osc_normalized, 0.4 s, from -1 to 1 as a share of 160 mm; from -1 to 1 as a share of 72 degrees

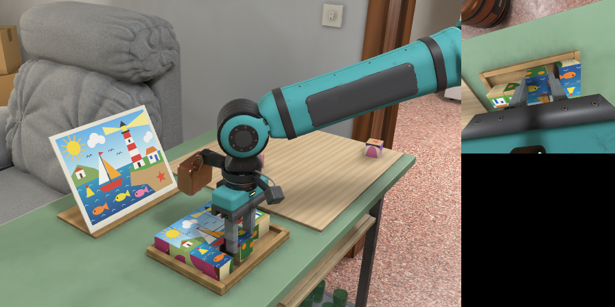R 558 414 56, 0 0 -100, -1 100 0, 39. Camera 114 1014 577, 56 -72 -42, -79 -62 1

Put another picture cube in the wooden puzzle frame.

[0.003, 0.018, -0.082, 0.000, 0.000, 0.000, 0.40]
